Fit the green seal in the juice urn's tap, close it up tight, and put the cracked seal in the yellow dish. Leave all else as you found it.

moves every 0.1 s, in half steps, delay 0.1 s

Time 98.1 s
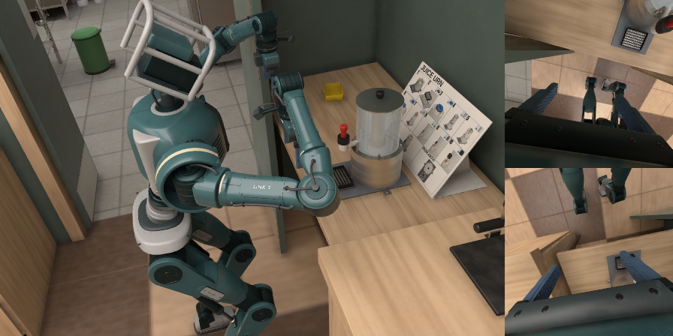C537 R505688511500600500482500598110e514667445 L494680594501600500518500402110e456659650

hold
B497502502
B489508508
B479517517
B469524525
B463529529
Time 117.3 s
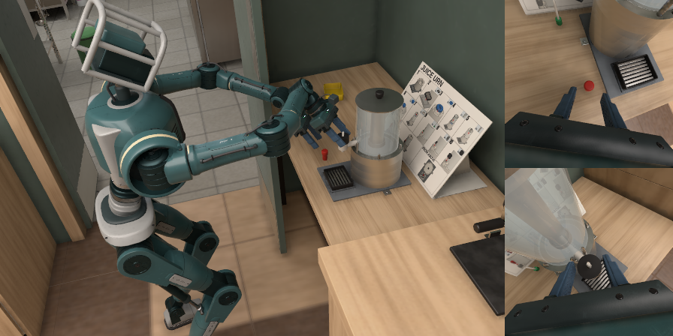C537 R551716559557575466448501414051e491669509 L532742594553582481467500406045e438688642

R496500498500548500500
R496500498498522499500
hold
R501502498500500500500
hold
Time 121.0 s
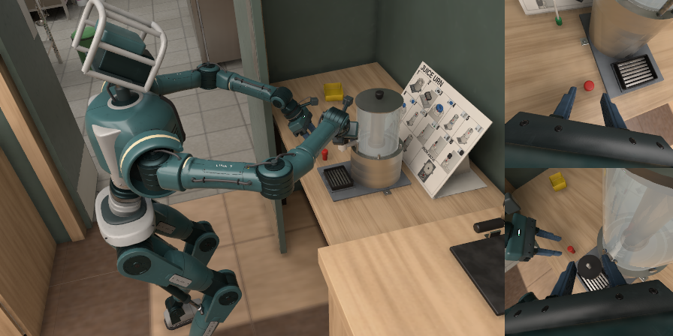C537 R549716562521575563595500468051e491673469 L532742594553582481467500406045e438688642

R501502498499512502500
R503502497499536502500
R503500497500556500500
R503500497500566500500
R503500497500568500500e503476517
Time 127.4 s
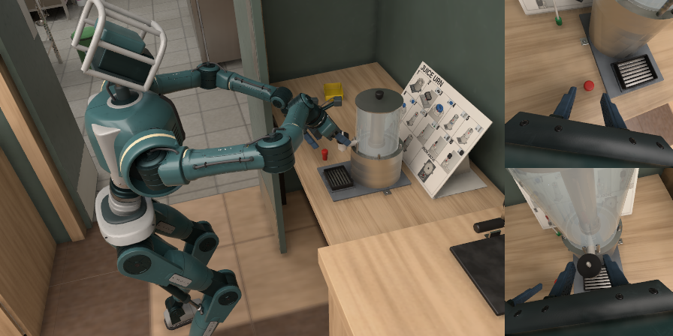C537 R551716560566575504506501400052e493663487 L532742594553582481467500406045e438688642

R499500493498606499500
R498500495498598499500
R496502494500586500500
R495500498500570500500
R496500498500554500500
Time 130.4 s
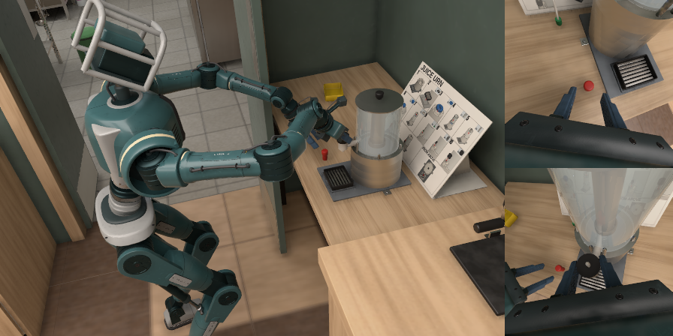C537 R550715561549575545568500426038e490662471 L532742594553582481467500406045e438688642

R495500506502436501500e497528481
R495500506502436501500
R495500506502442501500
R496500505502466501500
hold
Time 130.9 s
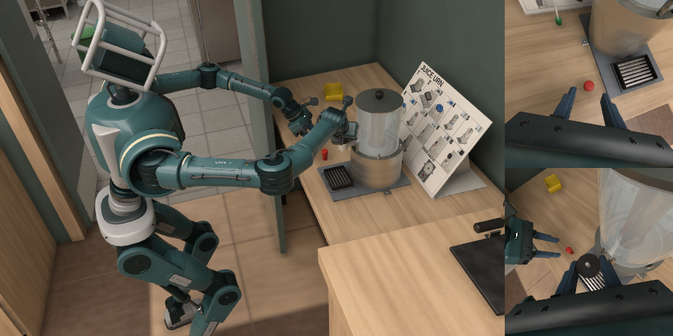C537 R549715562522575563595500467038e490670469 L532742594553582481467500406045e438688642

hold
R500500500500500500500
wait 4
R500500500500500500514
R500500500500500500513
R500500500
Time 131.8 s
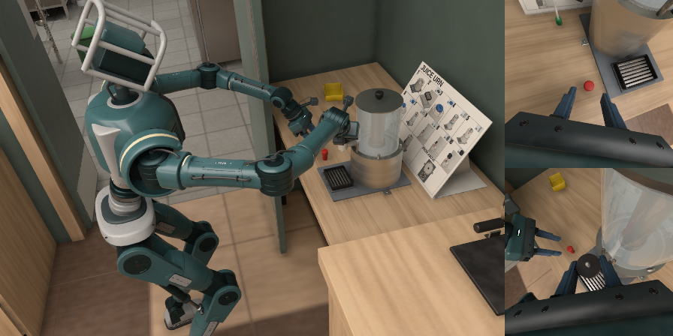C537 R549715562522575563595499468043e490670469 L532742594553582481467500406045e438688642

hold
R500500500499514502500
R502502501499538502500
R504500502500556500500
R503500499500562500500
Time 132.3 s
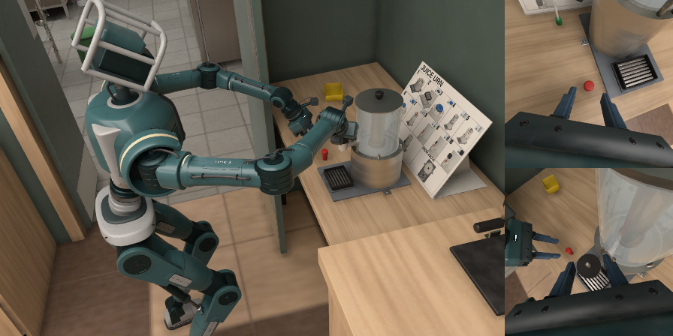C537 R549715562528575559590500457051e490668469 L532742594553582481467500406045e438688642

R503500497500564500500e503476519
R503502497500566500500
R503502497500576500500
R504500495498588499500
R503500493498598499500e508488595
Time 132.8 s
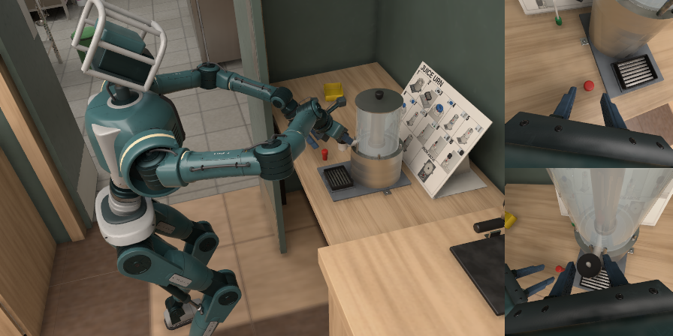C537 R550715561557575533550500413051e491661475 L532742594553582481467500406045e438688642

R503500493500608500500e503494622
R501498492500610500500
R498500495498602499500
R496502494498592499500
R495502496500578500500
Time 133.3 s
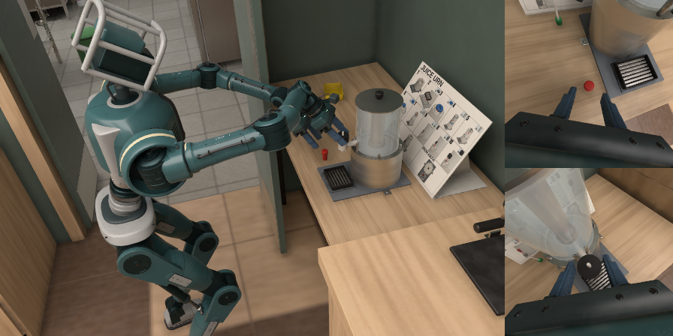C537 R551715559559575470455500411051e490663511 L532742594553582481467500406045e438688642

R496500498500566500500
R496500498500548500500
R498500499500526500500
R501500498
hold
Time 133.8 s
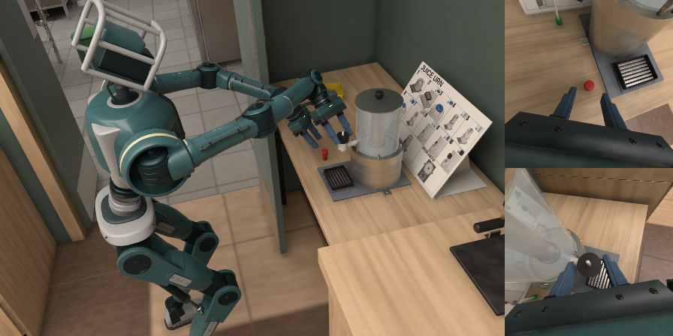C537 R550716559540575448421500439051e483668527 L532742594553582481467500406045e438688642

hold
R500500500500498500460
R500500500500500500460
R500500500500500500460
R502500501501500498460
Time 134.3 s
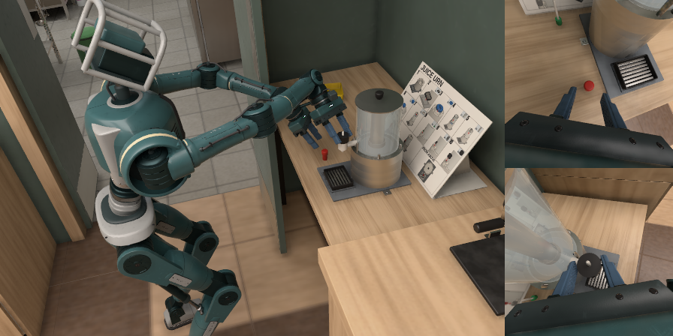C537 R550716558540575448421500439039e483668527 L532742594553582481467500406045e438688642

hold
hold
R502500501500492500500
R504500502500470500500
R505500504501452498500
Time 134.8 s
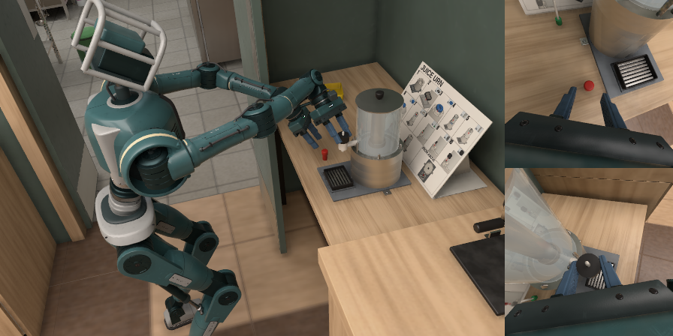C537 R550716558541575448422500438038e484668526 L532742594553582481467500406045e438688642

R505500504500434500500
R504500506500418500500
R502500505500406500500
R501500507502394501500
R499500508501390503500
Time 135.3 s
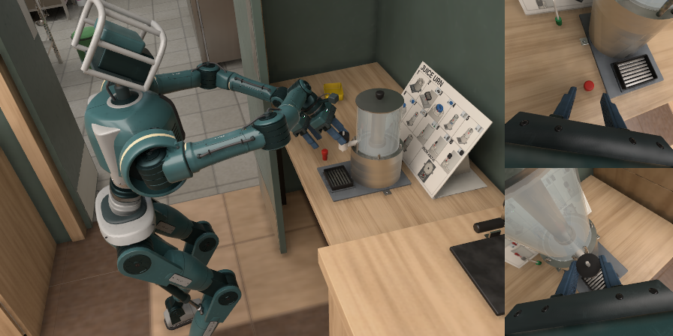C537 R551715559564575482473500404038e492661500 L532742594553582481467500406045e438688642

R496500509501394503500e495500384
R494500508502400501500e489494407
R494500508502414501500e488496433
R493500506502428501500
R495500506502434501500
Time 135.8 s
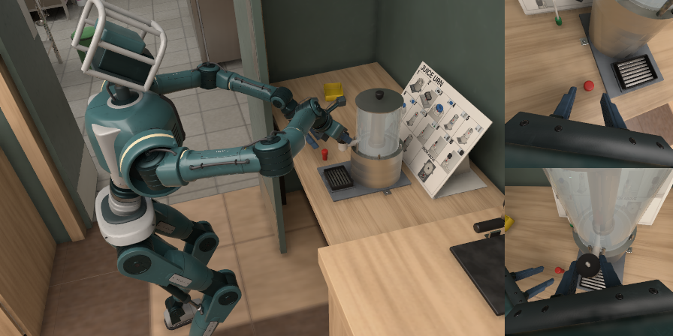C537 R550715561551575542564500423038e490660471 L532742594553582481467500406045e438688642

R495498506502436501500
R493498506502436501500
R494498504502444501500
R496498505502466501500
hold
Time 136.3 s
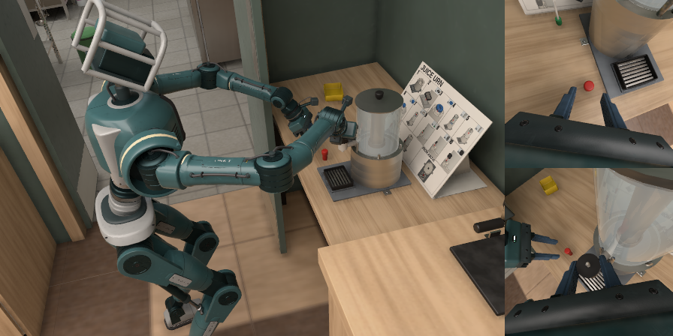C537 R549715561525575561593499463038e490668469 L532742594553582481467500406045e438688642

hold
R500500500500500500500
hold
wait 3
R499500502500500500514
R500500500500500500513
